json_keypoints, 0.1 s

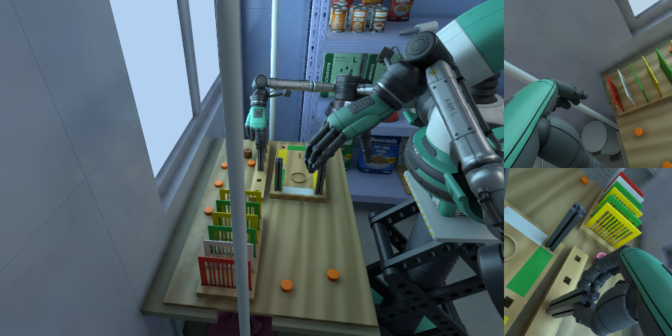R 545 -276 152, 0 0 -100, 0 100 0, 19, tips 15 29 124, 24 63 126, 6 63 125, -10 40 64, -21 39 57. L 349 199 418, 0 0 -100, -98 -18 0, 96, tips 15 12 123, 21 -106 124, 4 -106 125, -13 -107 122, -28 -104 102. Base. Camera 454 707 754, 11 -80 -59, -99 -12 -1
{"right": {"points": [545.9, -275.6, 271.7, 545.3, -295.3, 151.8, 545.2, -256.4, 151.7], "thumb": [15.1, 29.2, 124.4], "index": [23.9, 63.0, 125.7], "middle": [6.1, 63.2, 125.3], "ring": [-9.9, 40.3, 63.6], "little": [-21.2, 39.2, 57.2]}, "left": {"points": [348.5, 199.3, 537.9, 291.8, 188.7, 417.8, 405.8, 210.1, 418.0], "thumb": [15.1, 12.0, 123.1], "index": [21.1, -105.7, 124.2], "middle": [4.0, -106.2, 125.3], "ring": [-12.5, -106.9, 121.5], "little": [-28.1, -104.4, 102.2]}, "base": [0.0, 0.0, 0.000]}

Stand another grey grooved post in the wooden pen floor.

{"right": {"points": [545.5, -275.5, 283.1, 545.0, -287.7, 163.2, 545.0, -263.8, 163.1], "thumb": [16.5, 46.9, 118.8], "index": [22.4, 52.5, 122.7], "middle": [5.4, 55.8, 122.4], "ring": [-9.9, 40.3, 60.6], "little": [-20.5, 40.2, 55.4]}, "left": {"points": [348.4, 199.4, 538.0, 291.7, 188.7, 417.8, 405.7, 210.2, 418.1]}}
